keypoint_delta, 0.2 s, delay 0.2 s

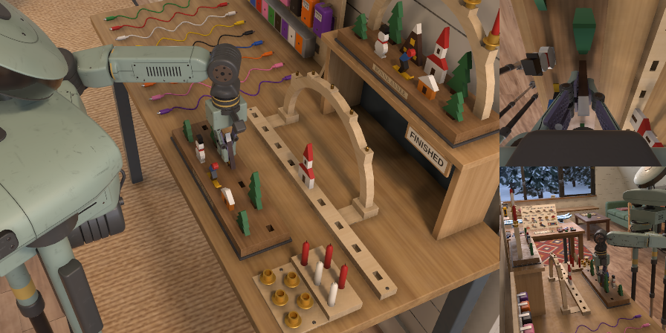R -48 927 1032, 0 100 0, 90 0 43, 11. Base. Camera 1004, 0 69 72, 100 -1 0

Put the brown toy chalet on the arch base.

R500509500510500505491500496 B500500500
